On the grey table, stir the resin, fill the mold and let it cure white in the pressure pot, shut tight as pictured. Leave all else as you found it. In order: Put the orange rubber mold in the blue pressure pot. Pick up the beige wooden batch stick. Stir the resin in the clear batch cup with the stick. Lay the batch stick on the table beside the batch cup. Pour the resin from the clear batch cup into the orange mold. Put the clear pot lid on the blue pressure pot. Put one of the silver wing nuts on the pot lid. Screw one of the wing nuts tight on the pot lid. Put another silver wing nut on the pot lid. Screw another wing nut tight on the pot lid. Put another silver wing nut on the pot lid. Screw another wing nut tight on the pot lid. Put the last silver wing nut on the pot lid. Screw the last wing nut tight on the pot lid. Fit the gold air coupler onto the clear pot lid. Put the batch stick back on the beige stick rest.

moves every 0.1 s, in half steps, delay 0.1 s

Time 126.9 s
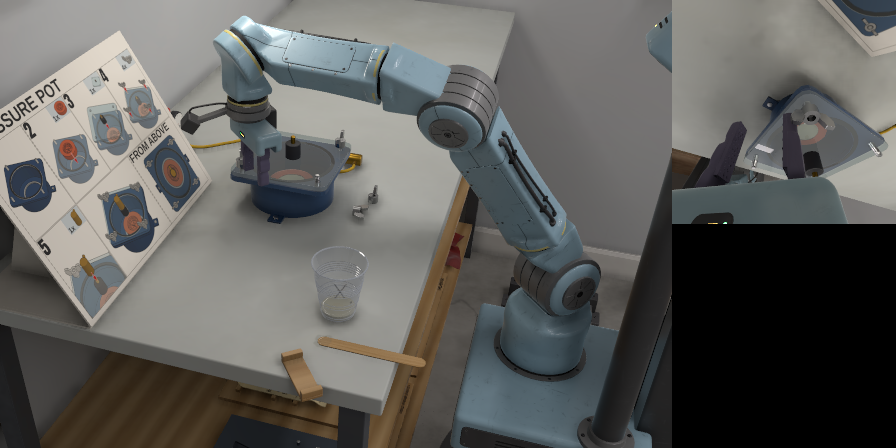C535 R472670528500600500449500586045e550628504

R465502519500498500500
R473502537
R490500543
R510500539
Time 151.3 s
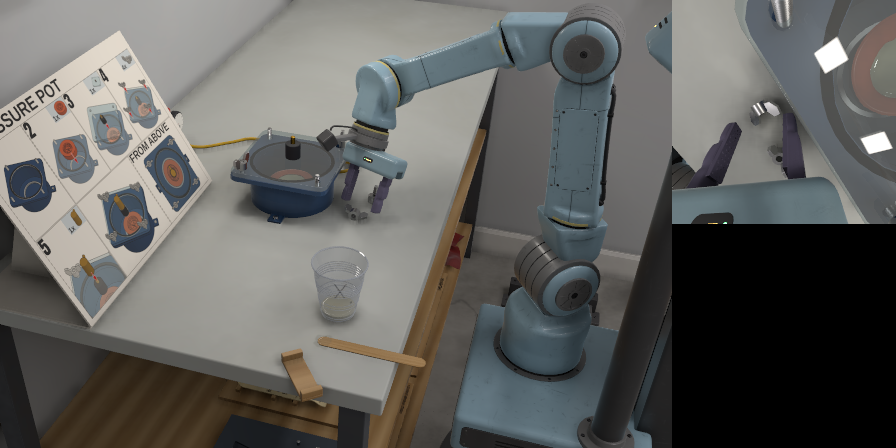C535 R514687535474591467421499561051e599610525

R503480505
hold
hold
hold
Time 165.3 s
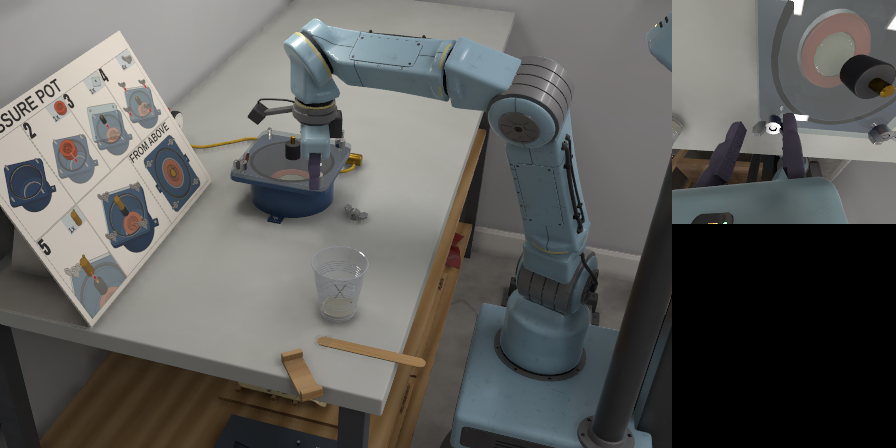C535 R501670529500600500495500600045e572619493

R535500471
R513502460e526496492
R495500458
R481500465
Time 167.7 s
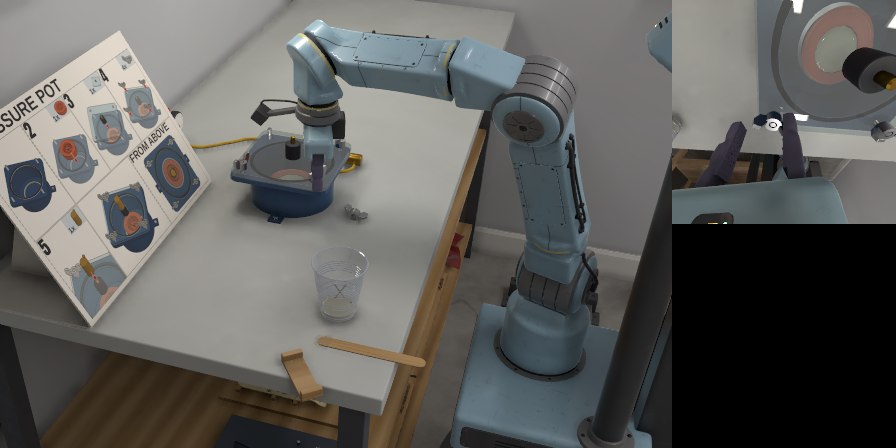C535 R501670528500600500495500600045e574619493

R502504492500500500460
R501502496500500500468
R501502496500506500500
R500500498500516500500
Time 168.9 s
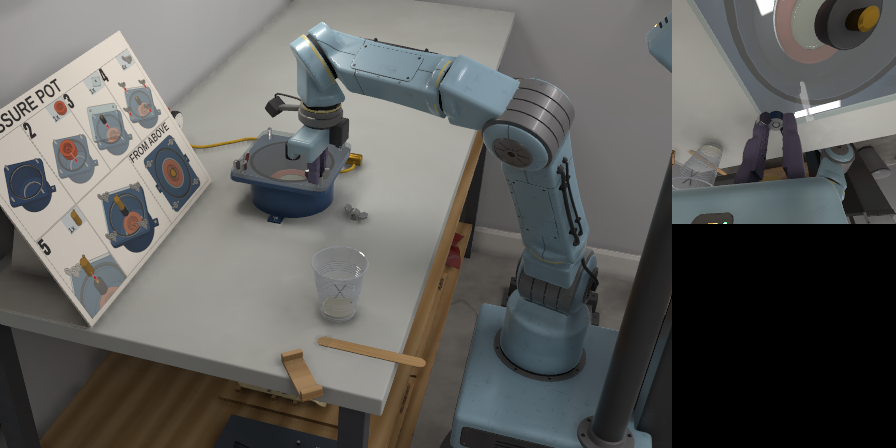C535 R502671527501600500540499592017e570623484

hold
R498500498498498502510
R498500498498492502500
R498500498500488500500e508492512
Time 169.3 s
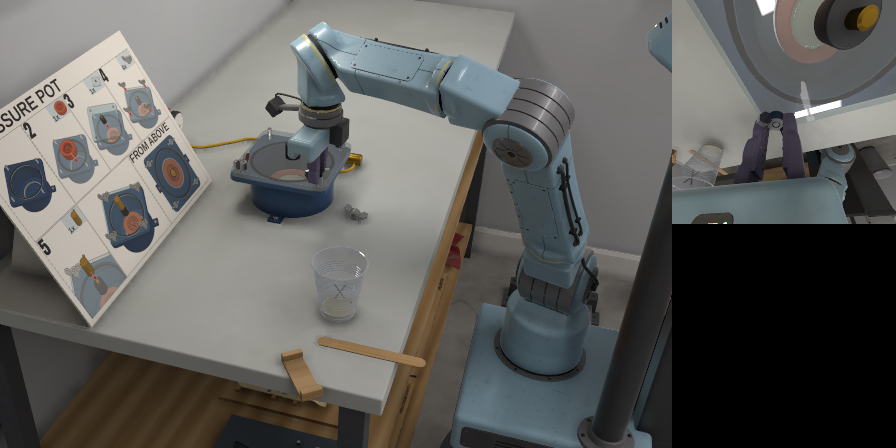C535 R502671527500600500539500592017e570623484

R498496498500486500500
R498476500500490500500
R500456500500494500500
R504454501500480498500
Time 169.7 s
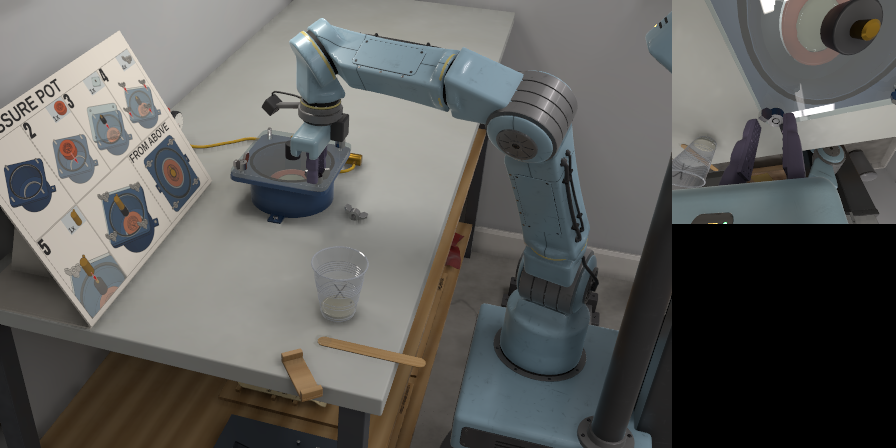C535 R502669527501600500531499595027e572622486

R510470502500460498500
R513488499501442496500e529476543
R515498497501432494500e531478546
R515504499502428492500e527482543
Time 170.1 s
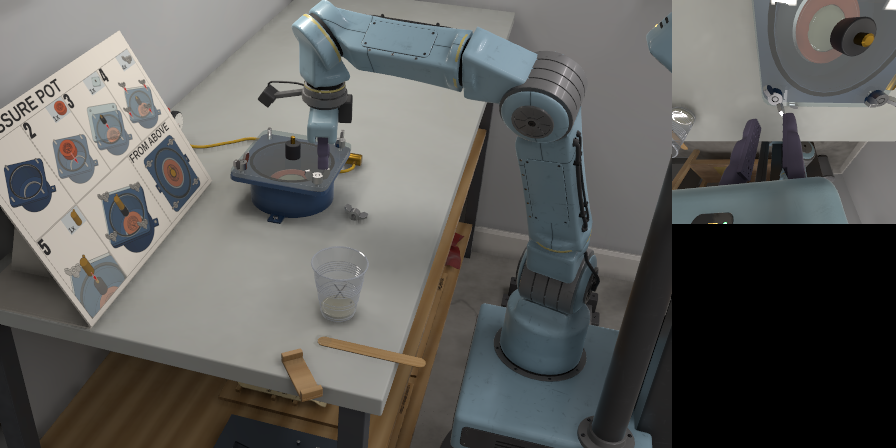C535 R504662527502600501504499600027e577618493

R516504500502426492504e526484539
R516504500502428492500e525486536
R517504498503428495500e527488535
R515504499505430495500e527488535
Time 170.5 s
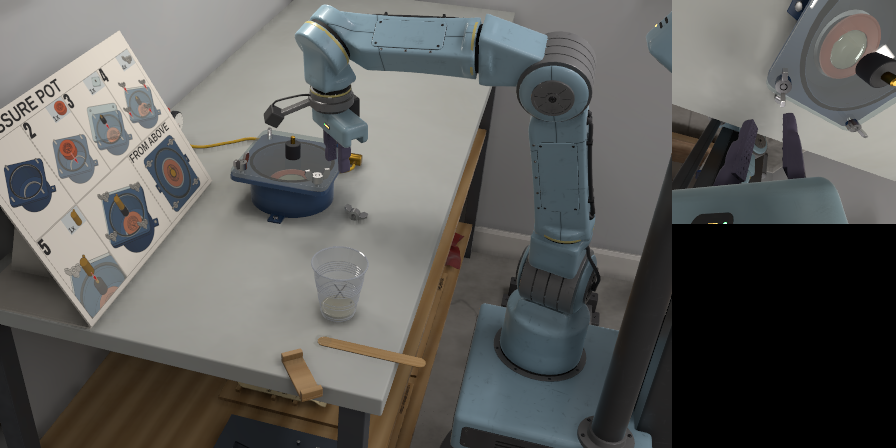C535 R508663527506600505444499583031e582614502

R515504499505428495500e527488537
R512504501505428497500e528490539
R515504499505428497500e530492541
R515504499507428497500e530492548
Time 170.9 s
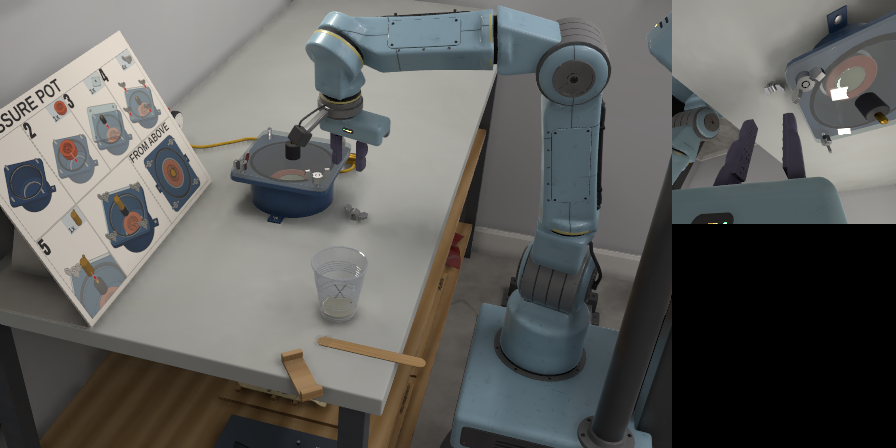C535 R511664527503599512409498542031e589612511

R515504499507426497500
R513506497506428499500
R513508497506428499500
R513514499506428499500e527502561
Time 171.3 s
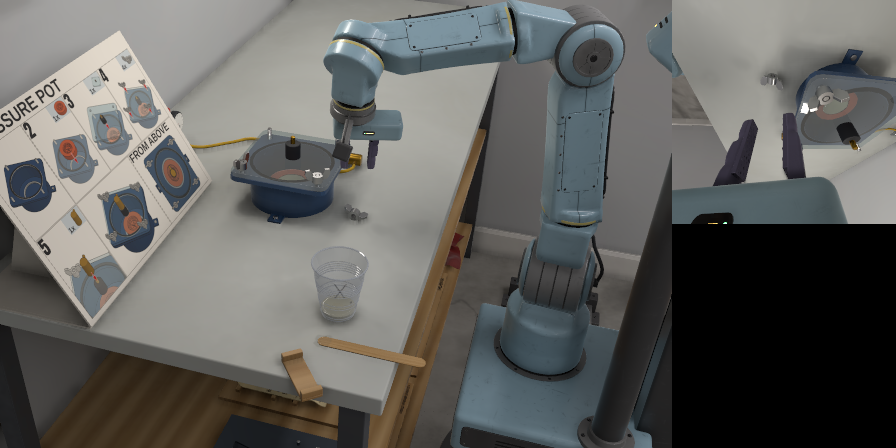C535 R514666526496599517401498487031e596610523

R511522496506428501500e525504561
R513530497505428503500e524508567
R511538496505428503500
R511544496505428503500
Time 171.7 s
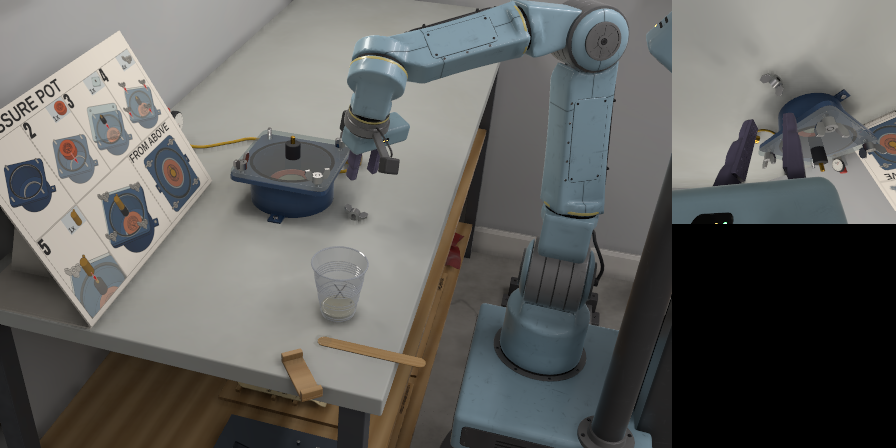C535 R516671526486598516422499437031e602611537

R513548495505428505500
R511542496503440505500
R507532497503456503500
R504518499502476500500
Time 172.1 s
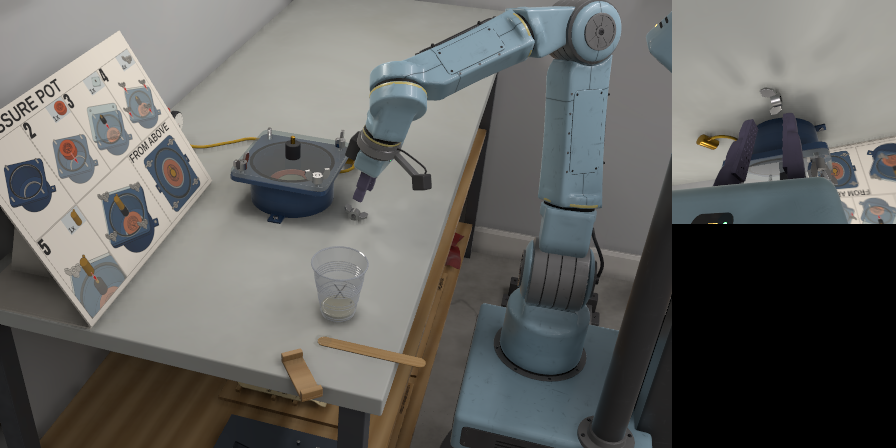C535 R519680525476597509462500408031e604615552

R502504498
hold
hold
hold
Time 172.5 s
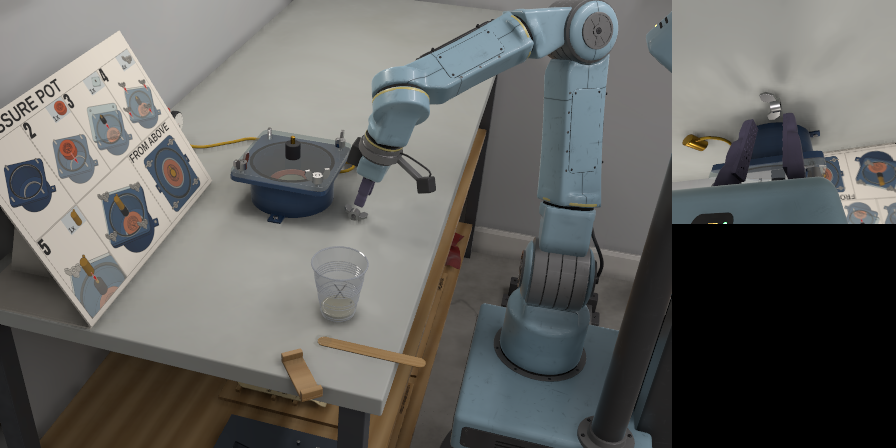C535 R519682525475597508468500405031e604616555

hold
R500500502
hold
hold
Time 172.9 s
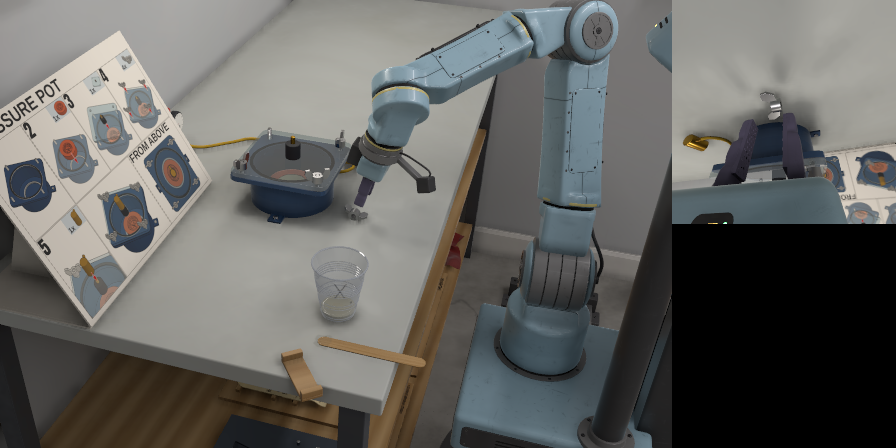C535 R519682525476597508468500405031e604616555

hold
R500514502
R498530502
R496538501
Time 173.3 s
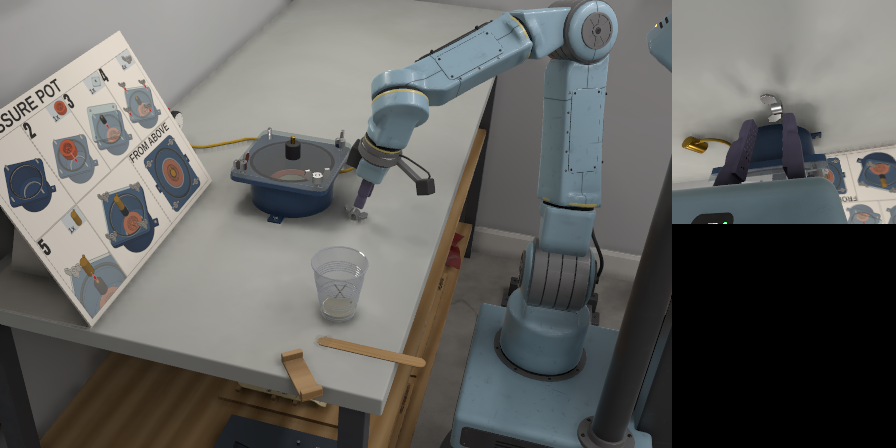C535 R519684525476597508468500405031e604616555

R496536501e491496486
R495528503e495496487
R498518502e495498493
Re498498498
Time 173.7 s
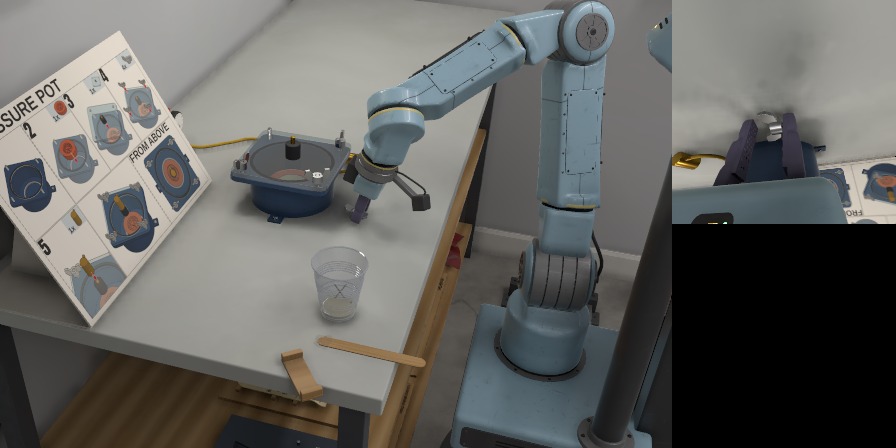C535 R518691526476597508468500405031e602615553

hold
R500504500
R500504500500500500469
hold
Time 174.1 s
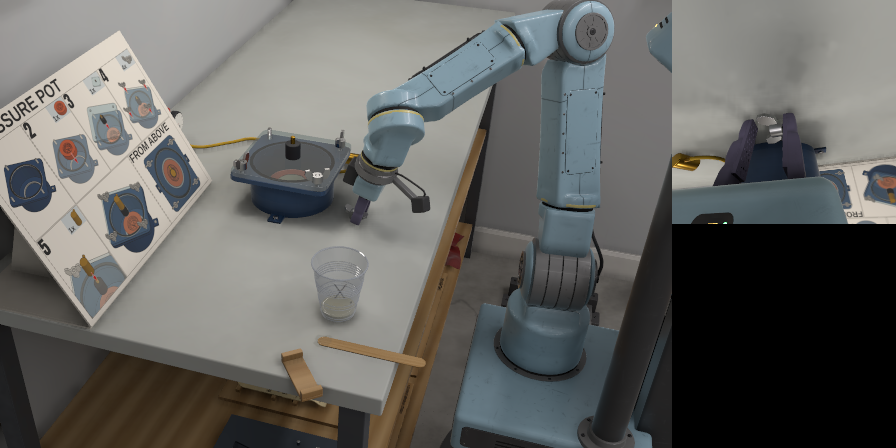C535 R518691526475597509468500405031e601615552

hold
hold
hold
hold
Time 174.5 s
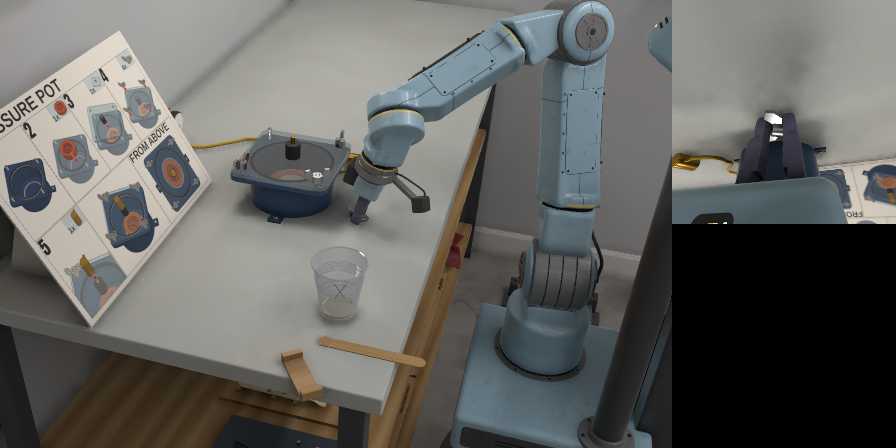C535 R518691526475597509468500405015e601615552

R500494502500512500500
R501486504500526500500
R502486509500548502500
R505494513500566500500
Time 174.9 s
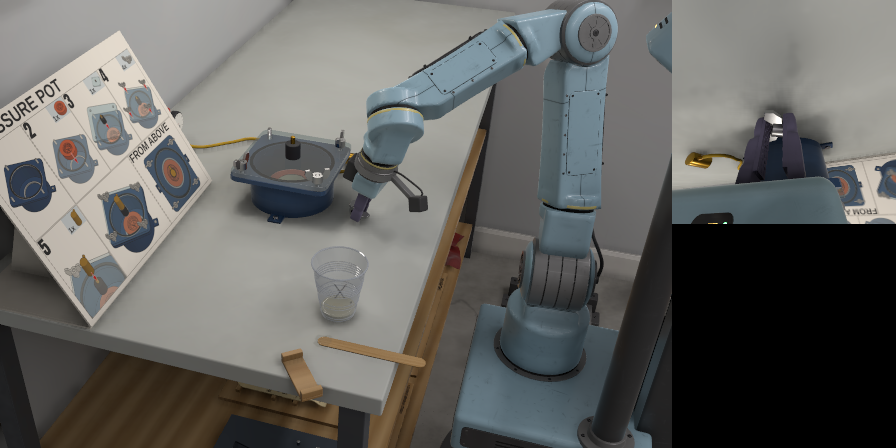C535 R518690526476597511459500409016e602614550

R505498515500574500500
R505500515500574500500
R506500518500576500500
R505500515500574500500
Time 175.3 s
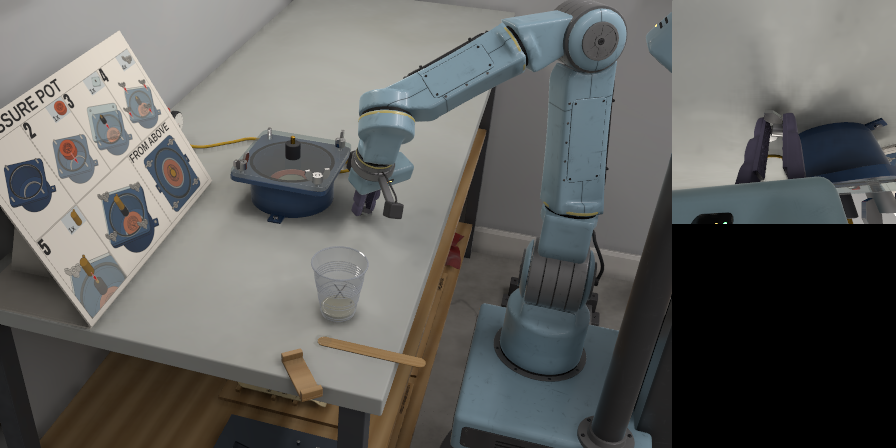C535 R519689530486596523414500448015e601611537

R505502513498566500500
R506506510498556500500
R503510507500534500500
R502512502500514500513
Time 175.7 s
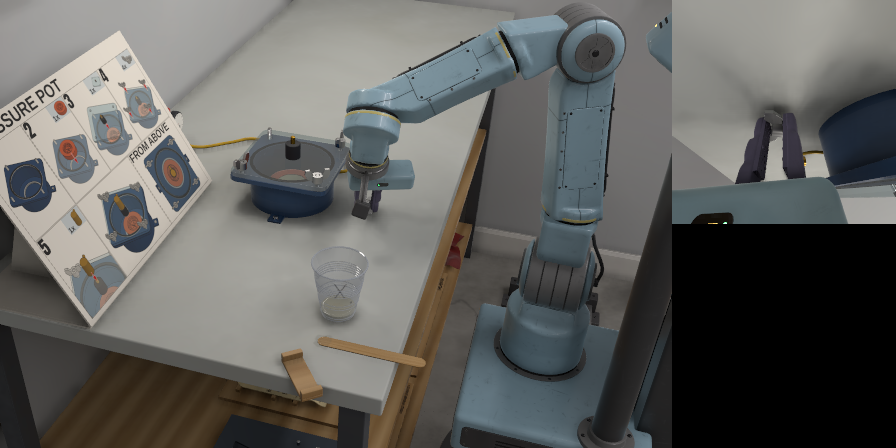C535 R520690532498597526400500492016e597610526

R500508502
hold
R500502500
hold
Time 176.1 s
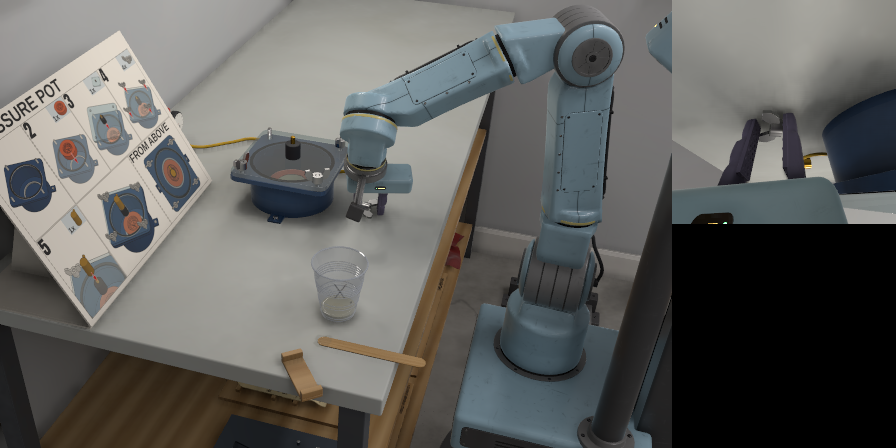C535 R520691533499597526400500495028e596610523

hold
R501478496
R499458494500496500500e514500530
R499458494498478500500e518500539
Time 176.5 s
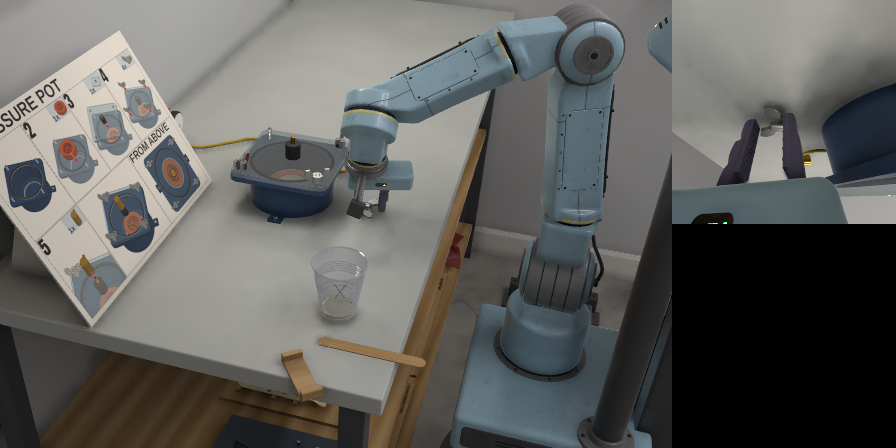C535 R520689532499597526400500495029e597610525

R500470492498458500500e522502550
R504484493496444499500
R504494491496436499522
R504498491497432497500
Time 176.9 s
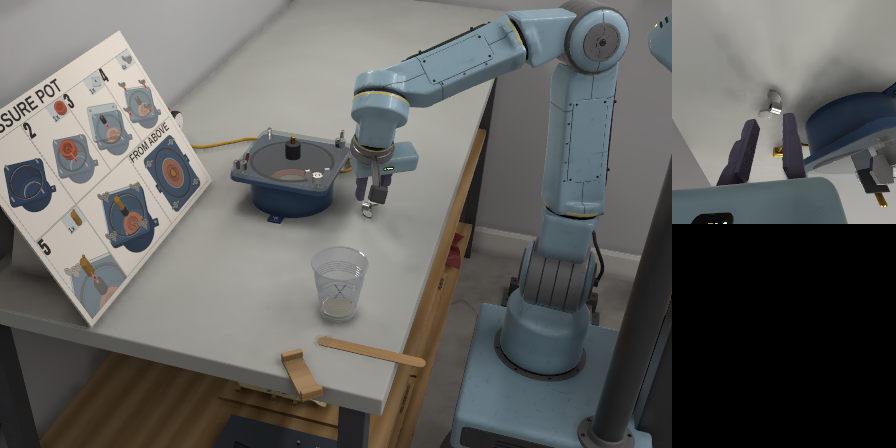C535 R521682531491597522407500462029e601611536

R507498489497430497500
R507498489497432497500e509518561
R508498492497434495500e504518556
R506498491497444495500e500516547
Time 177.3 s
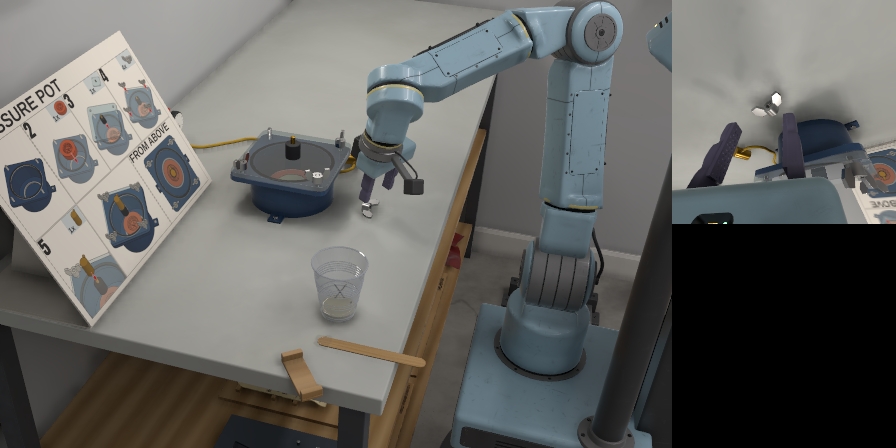C535 R522682528484598512438500421051e604614550

R503500495497458497500e498514538
R503500497498480498500
R500500498500494500500
hold
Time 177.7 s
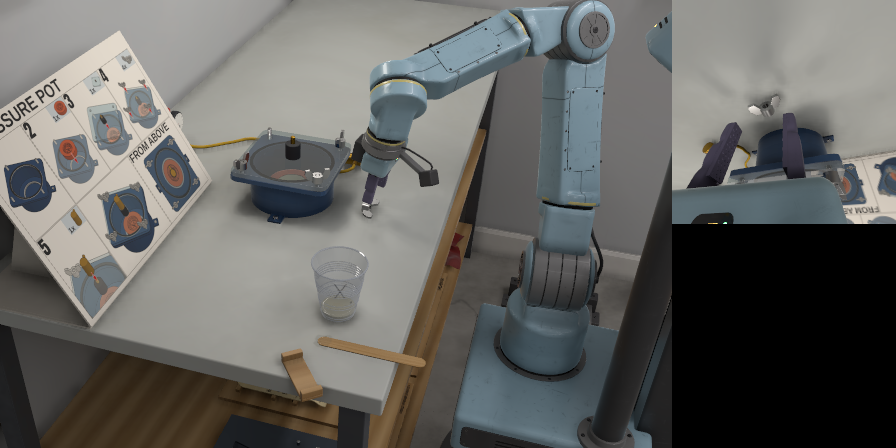C535 R523682527484598507460500408051e604617558

R500500502500500500500
hold
R500500500
R500502500
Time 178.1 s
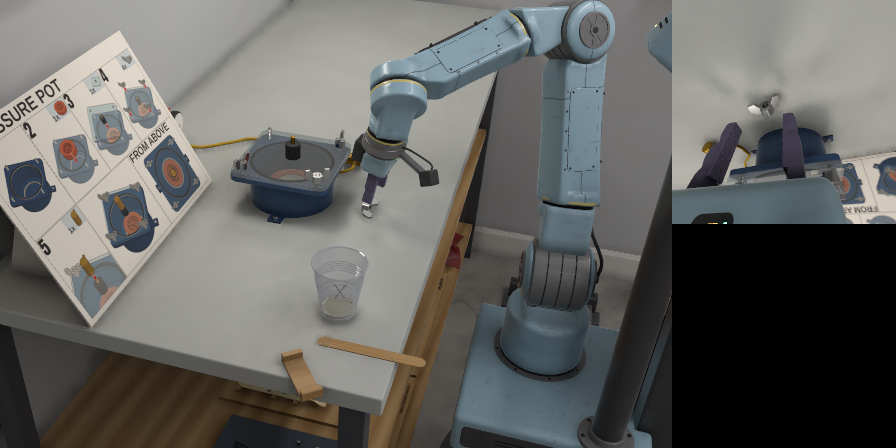C535 R523682527484598507461500408051e604617558

R500514500
R498528502
R498538502
R498540502
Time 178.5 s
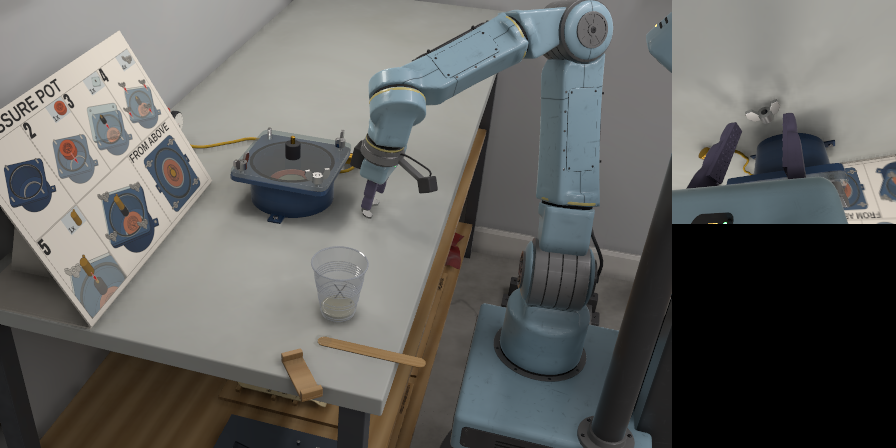C535 R522686528484598507461500408051e603617558

R498530500
R498518500
R500508502
hold
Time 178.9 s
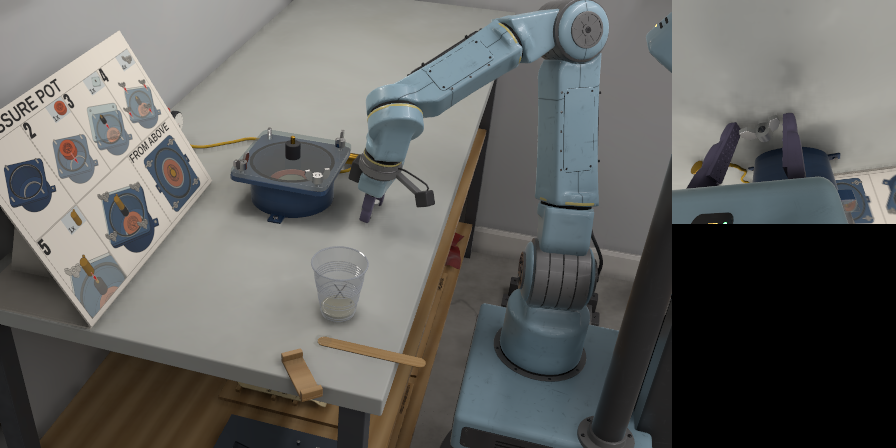C535 R522691528484598507461500408051e601617557

R500504500500500500484
hold
hold
hold
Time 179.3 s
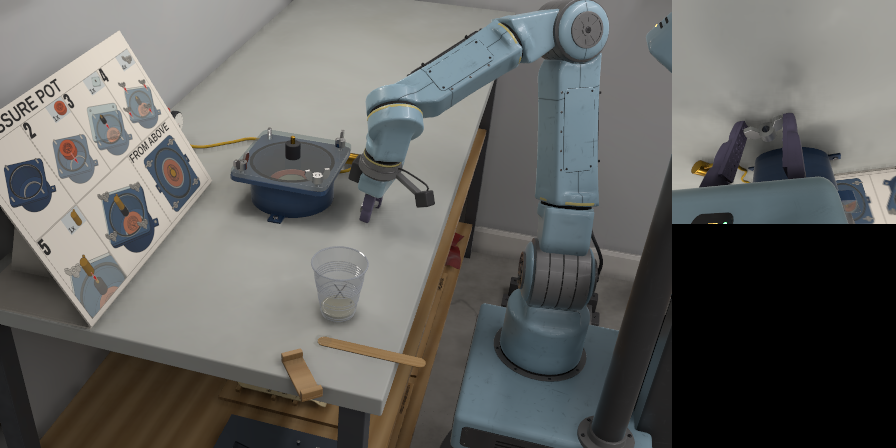C535 R522691528484598507460500408041e601617557

hold
R500504500500500500491
hold
hold
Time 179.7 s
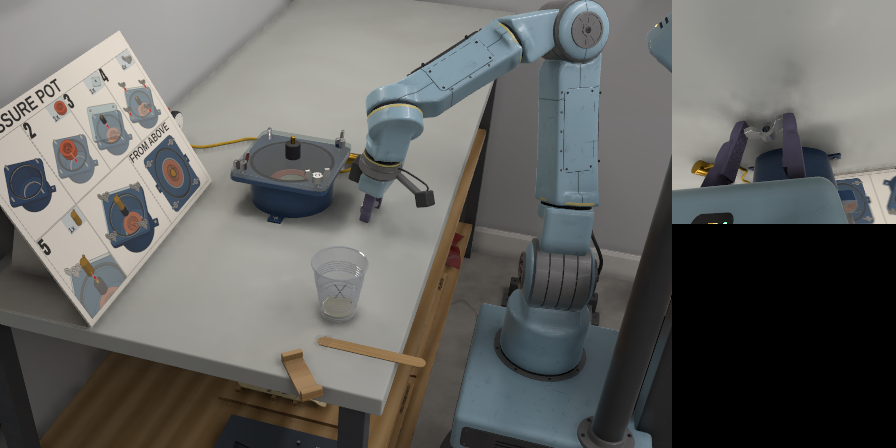C535 R522691528484598507460500408040e601617557

R497480503495506497500
R492454510490516492500
R483430521482534482500
R475420527475550472500
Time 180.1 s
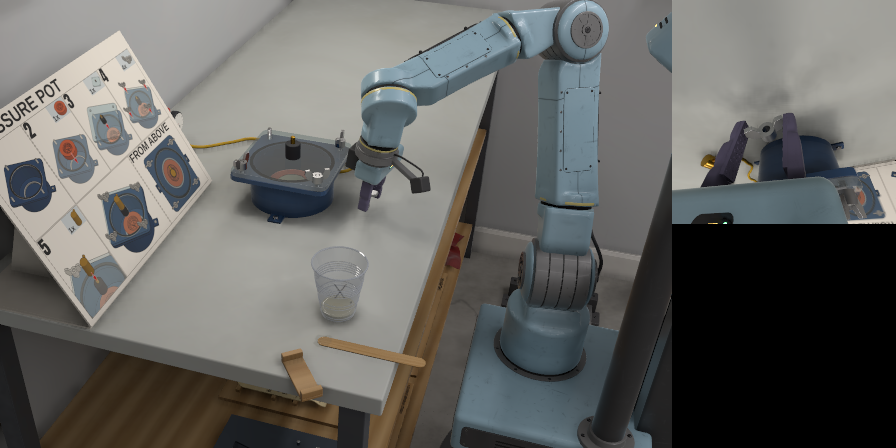C535 R521684529489599503452497412040e601617557

R471416530471558467500e453496481
R468418532468560468500e443508506
R464434533465558472500e442520532
R462450534462558475500e446528549
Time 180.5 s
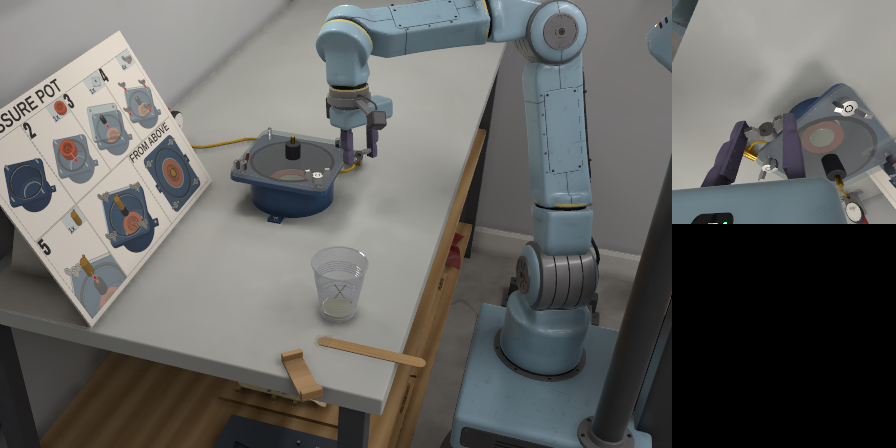C535 R514667536509598481419496441040e592617555

R456468539460560479500e456534558
R452484541456560484500
R448492542455558492500
R445494543456558496500
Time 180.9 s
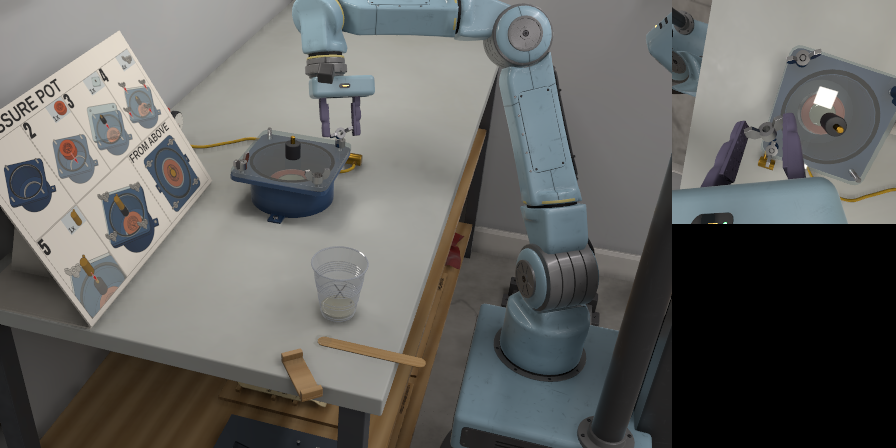C535 R504660544507586449402498483040e583623566

R445494543456560503500
R444496547456562506500
R444496547456560513500e529514533
R442498549457560517500
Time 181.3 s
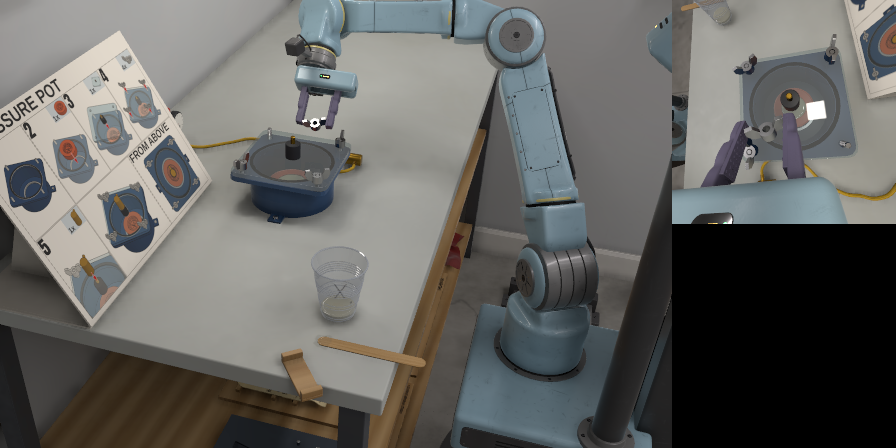C535 R492659553478564427404498528040e583627574

R446500549460560522500
R446504551463562527500
R448506550467558529500
R452510549469556528500e535528545
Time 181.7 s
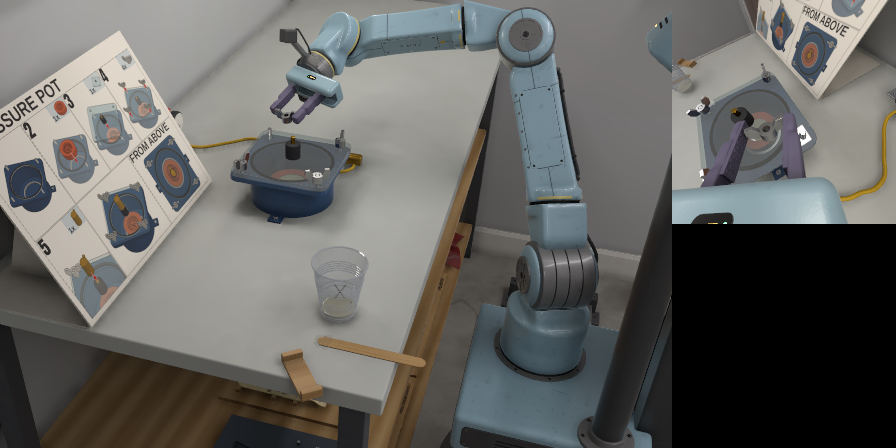C535 R480659563437536431425497566040e590630579

R467518538477542520500e526532547
R485526521488524510500
R494520507495510505500
R500508502
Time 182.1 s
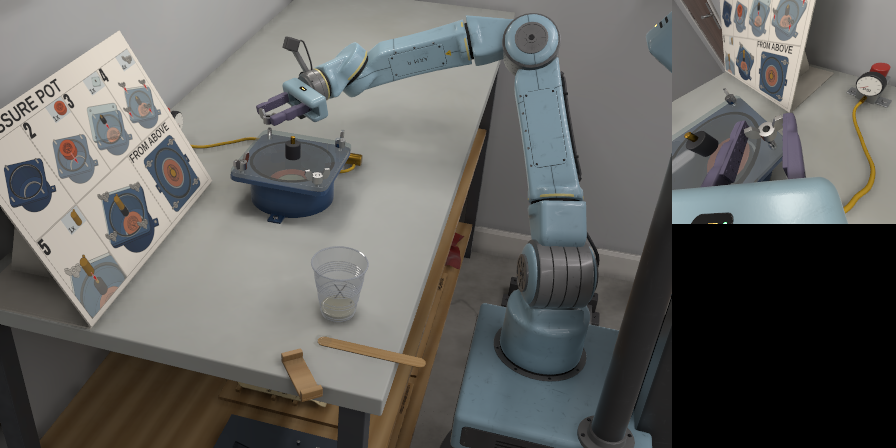C535 R474664570418518446445501584040e595635588

hold
hold
R503502497506500501500
R505506495510500502500
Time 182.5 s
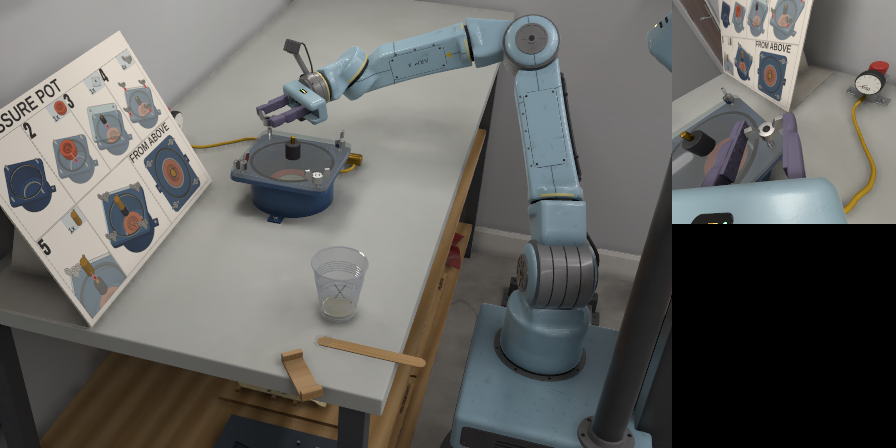C535 R474664570418518446445500584040e595636589

R505508495
R502512498502500500500
R500512500
R500510500
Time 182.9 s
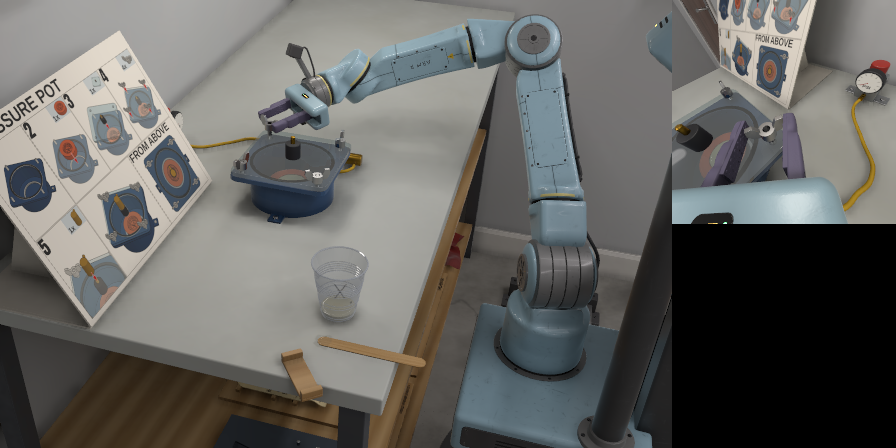C535 R475666569417519447445496584040e596636589

hold
hold
R500500500502500500510
R500500500502500500508
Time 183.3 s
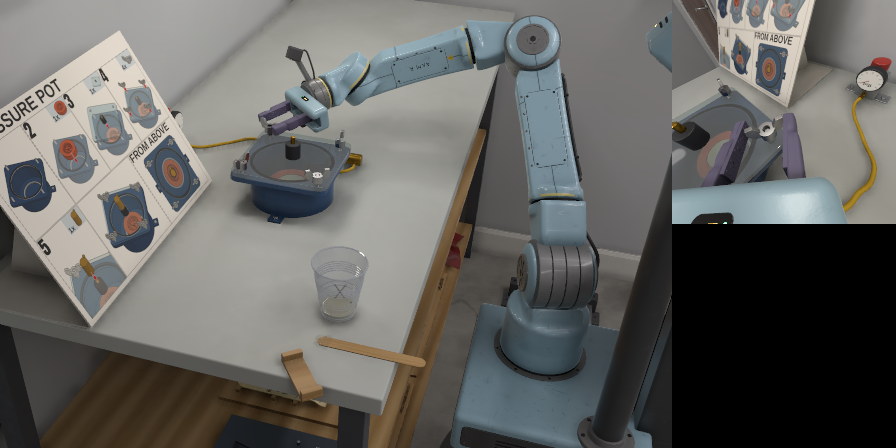C535 R475667569417519447445496584040e596637590

R500500500500500500500
hold
R502498500
R500480500502498498500
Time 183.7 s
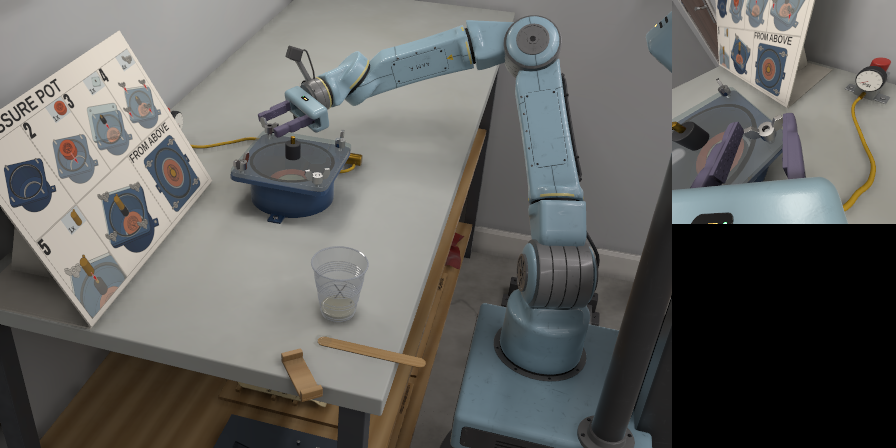C535 R475667569417519447445496584048e596637590

R500462500505494495500
R499472494516482485500
R500492490525470473500
R501502486530462466500
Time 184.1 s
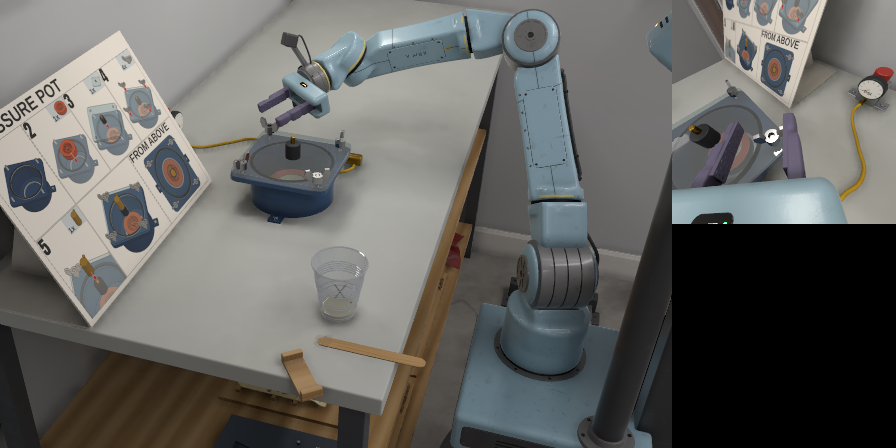C535 R475662568425530441437493577048e593632583

R505506487533460464500
R505508489537460463497
R505506487543458464500
R505506489548456468500
